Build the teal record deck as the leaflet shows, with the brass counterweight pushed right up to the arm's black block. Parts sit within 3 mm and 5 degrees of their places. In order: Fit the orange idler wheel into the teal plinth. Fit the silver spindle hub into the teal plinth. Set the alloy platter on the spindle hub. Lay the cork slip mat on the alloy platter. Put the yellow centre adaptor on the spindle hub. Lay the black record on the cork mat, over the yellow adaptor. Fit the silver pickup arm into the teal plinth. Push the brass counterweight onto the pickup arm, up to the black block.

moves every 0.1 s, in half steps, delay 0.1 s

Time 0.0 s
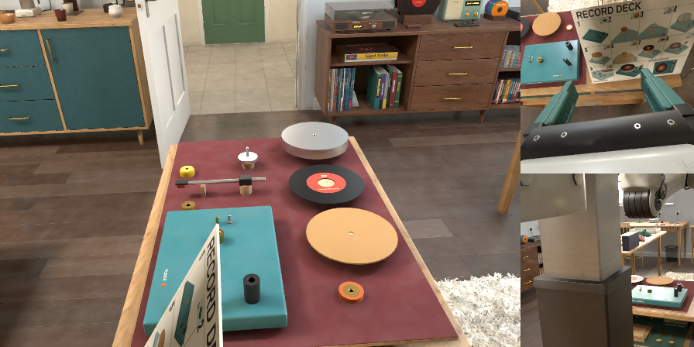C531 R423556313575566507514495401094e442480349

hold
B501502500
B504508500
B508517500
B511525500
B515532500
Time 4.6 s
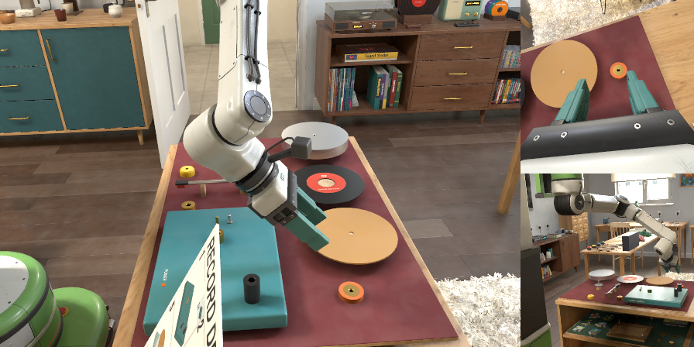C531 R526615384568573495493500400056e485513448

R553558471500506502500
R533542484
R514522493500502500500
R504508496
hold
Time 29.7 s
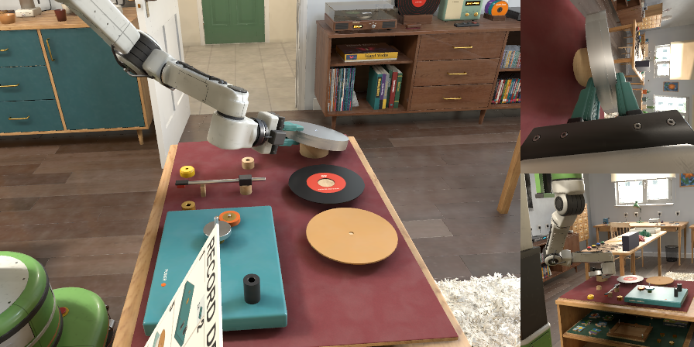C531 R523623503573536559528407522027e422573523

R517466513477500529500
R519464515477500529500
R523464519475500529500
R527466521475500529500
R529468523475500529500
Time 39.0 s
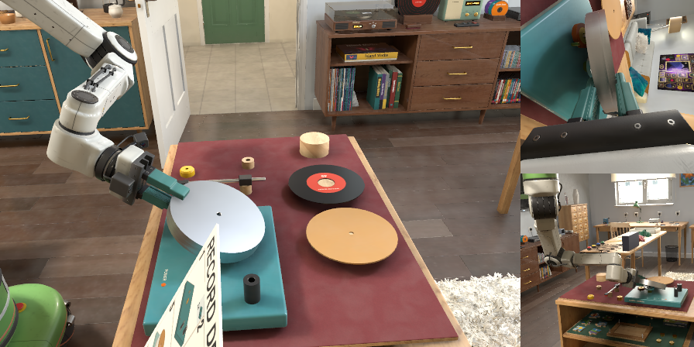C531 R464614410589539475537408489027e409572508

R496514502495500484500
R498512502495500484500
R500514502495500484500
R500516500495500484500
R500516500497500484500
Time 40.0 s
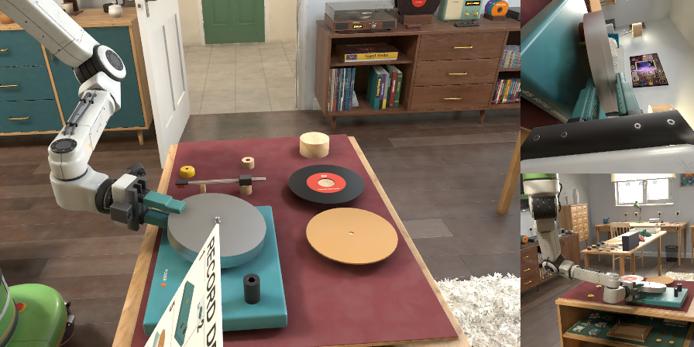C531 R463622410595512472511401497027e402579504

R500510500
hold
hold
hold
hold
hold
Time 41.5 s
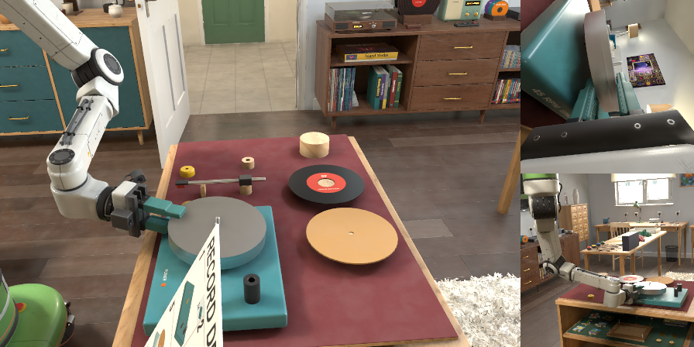C531 R463624410596509472509400497038e401580503

hold
hold
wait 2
R486500503
R474500507
R468500510
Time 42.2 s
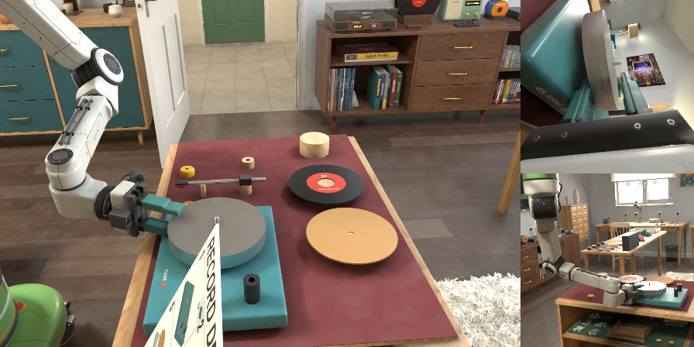C531 R461624410596509472509400497041e401580503

R468500510
R464486510
R465466512500500500530
R480438511500502502500
R507422512500504502500
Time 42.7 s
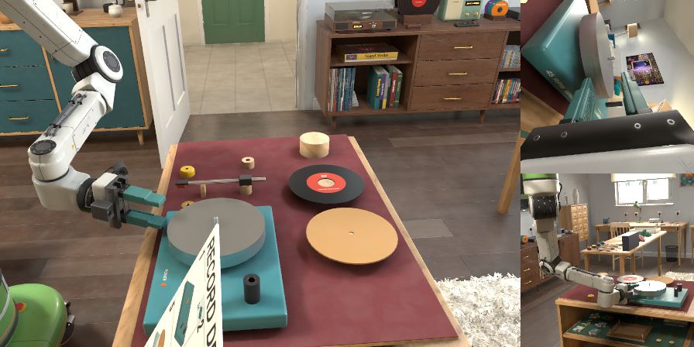C531 R452620413595510472509400497041e399579507

R547434514502508502500
R581458520502514504500
R599478523502516504500
R601490525502516504500
R601496525502516506500
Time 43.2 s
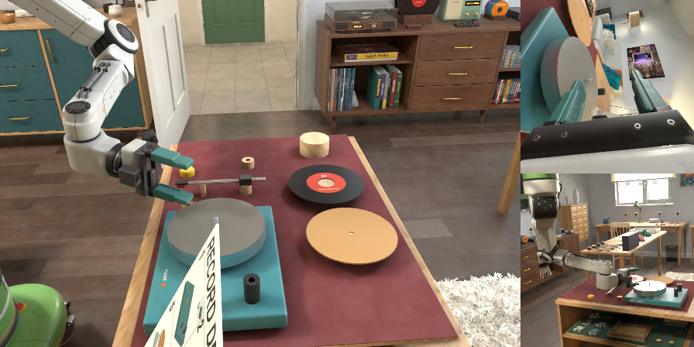C531 R469607418592513463512401494071e409566517

R601498525502516506500
R601500525502516506500
R601502525504518504500e542444502
R601506527504518504500e540452496
R599514525502518506500e531468488
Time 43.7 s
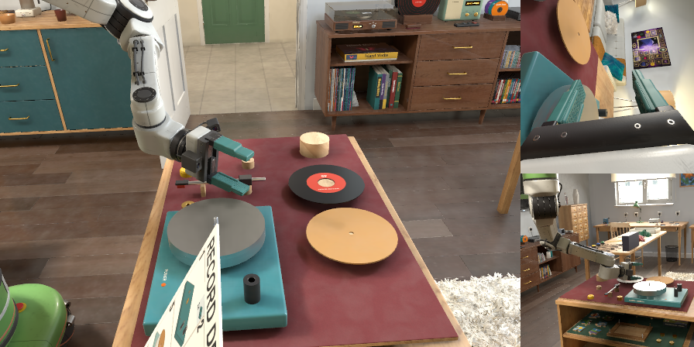C531 R496607424584518450515402490071e419551521

R597524523502516506500
R589534522502516506500
R565548515502514504500
R545554510502512504500
R530554503502510502500
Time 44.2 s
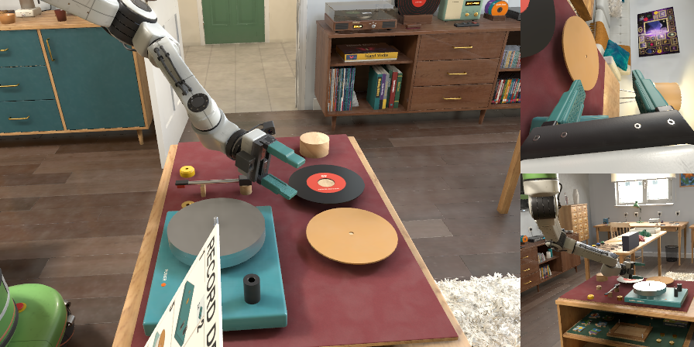C531 R519617430575523438518403486071e422556513

R526550499502504502500e463578446
R518546493
R510526492500500500500
hold
hold
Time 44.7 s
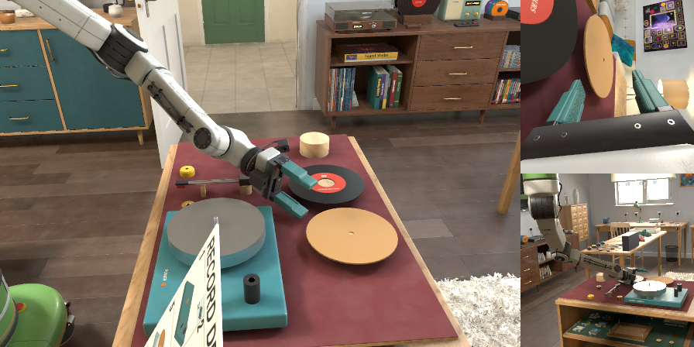C531 R524626429573524436519403484071e418566503

hold
hold
R513504487
R525508477
R531510471
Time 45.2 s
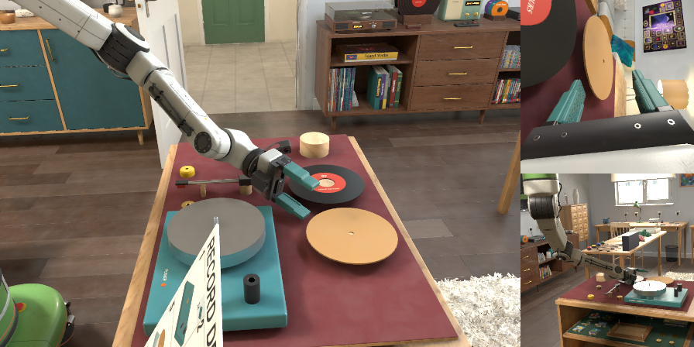C531 R526627427573524436518403484071e419565502

R529508475
R519504483
hold
hold
R500498502500500500460
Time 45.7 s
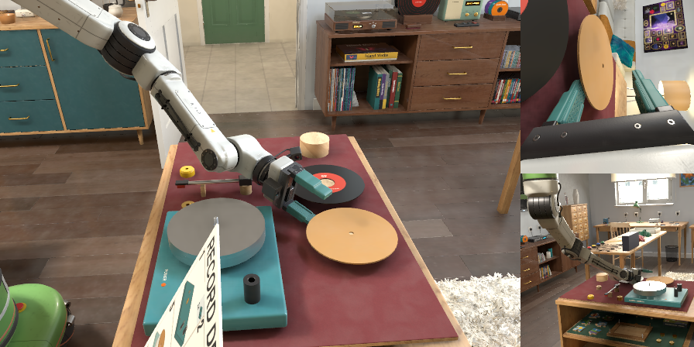C531 R530628423573524436518403484071e426562491

R500500500500500500460
R500498500500500500460
hold
hold
R498500500500500500460
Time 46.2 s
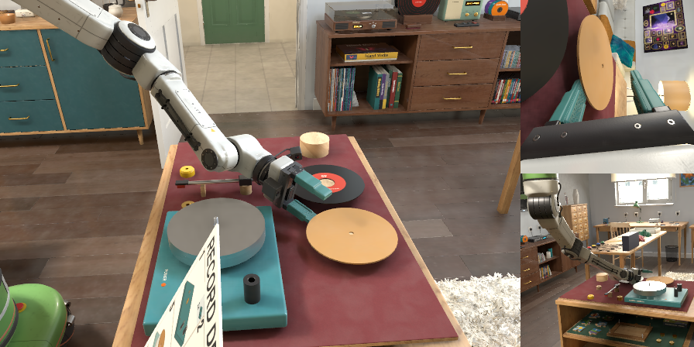C531 R530628423573524436518403484062e426562491

R498500500500500500460
R500500500500500500460
R500498500500500500461
R500498500
hold
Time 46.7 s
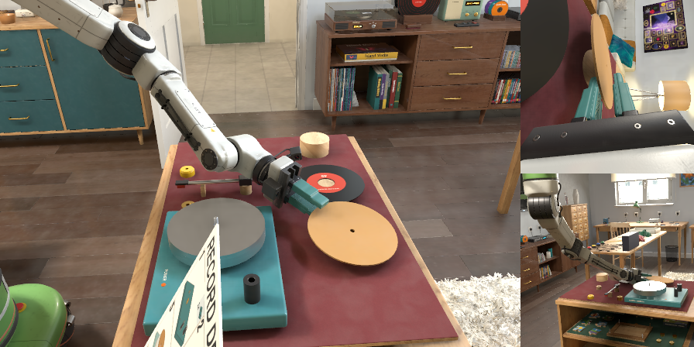C531 R530628423573524436518403484017e426562491

hold
hold
hold
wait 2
R500476500
R498454500
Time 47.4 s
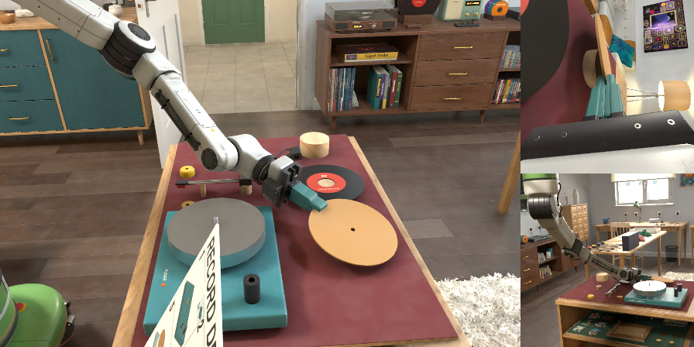C531 R530628423573524436519403484002e426562491

R494450500500498498500e488496547
R486462495500498498500e504478540
R482468491500498498500e518462533
R482470493500498500500e521458529
R482472497500496500500e519458525
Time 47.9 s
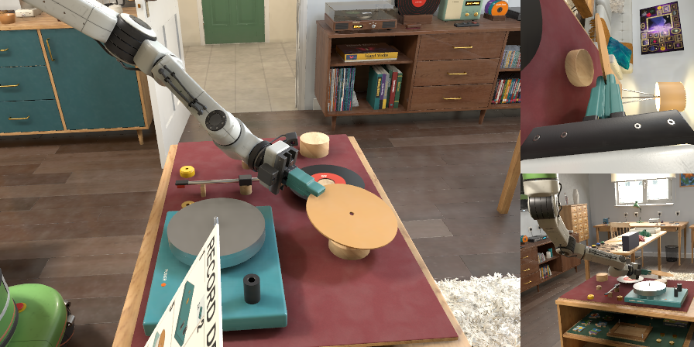C531 R528618422575523437518403485002e425559501

R462474492500490498500e515458527
R429478481498482496500e507468528
R407482476498476494500e493490526
R399484479498474494500e481514519
R397484477498476494500e472532509
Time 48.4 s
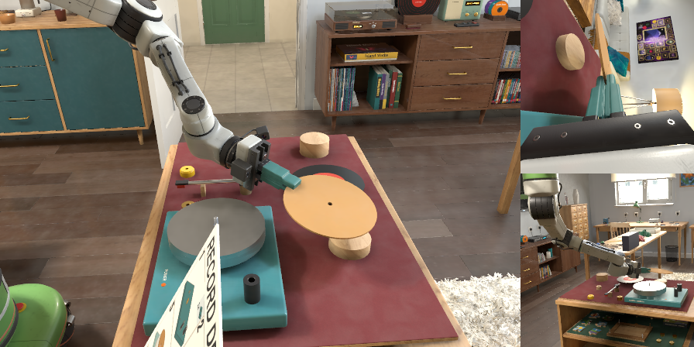C531 R514612419582521447517402488002e428550509

R399484475496476494500e466548500
R399484475496474494500e461558490
R397486475496474492500e459564480
R397486475498474492500e457566470
R397490475498474492500e452570460
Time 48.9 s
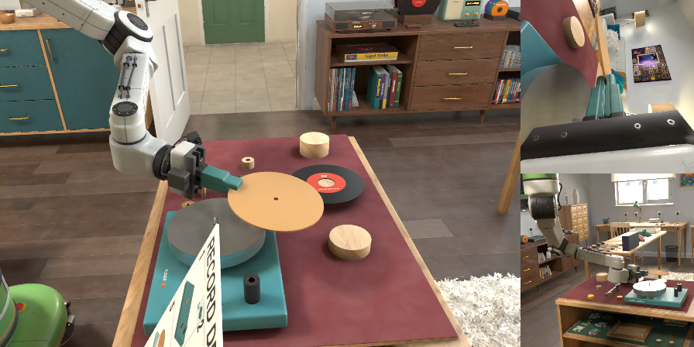C531 R487608413593516466514401493002e419562509

R401500477496474492500e450570450
R407516478496474492500e447568442
R429530483498480494500
R462536492498488496500
R486530497
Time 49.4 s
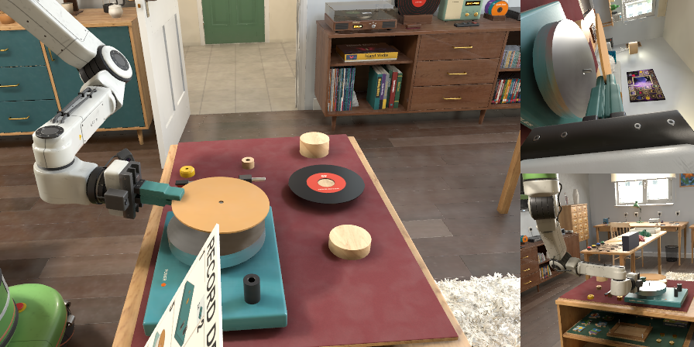C531 R463610407599510487509400498002e407578497

hold
hold
hold
hold
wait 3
R500512502
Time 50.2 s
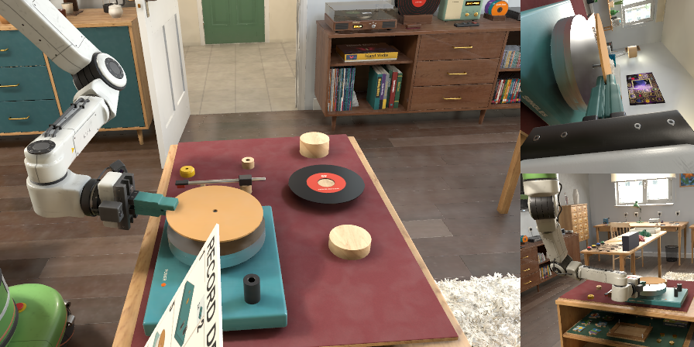C531 R461614407599509489509400499002e405580494

R502522502502498500500
R500524500
R500518500
hold
hold
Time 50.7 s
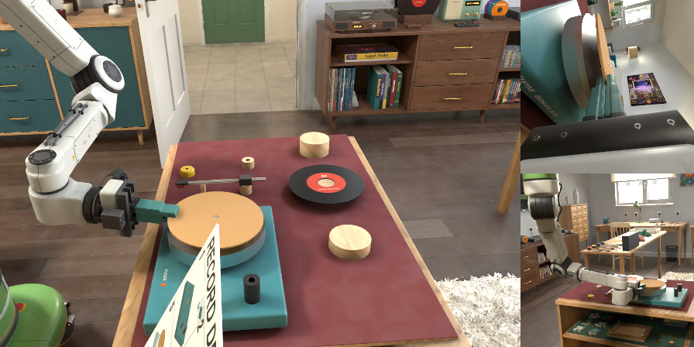C531 R461619407599509490508400499002e403582493

R500500500
hold
hold
R500498500500500500510
R500498500500500500509
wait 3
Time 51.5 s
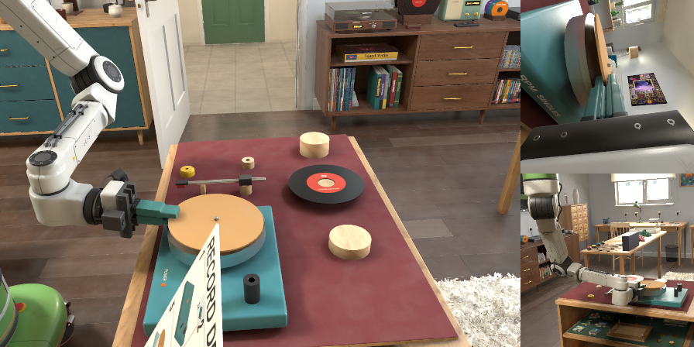C531 R461619407599509490509400499010e403582493

R500500500
hold
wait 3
R482500503
R466498504
R458490504
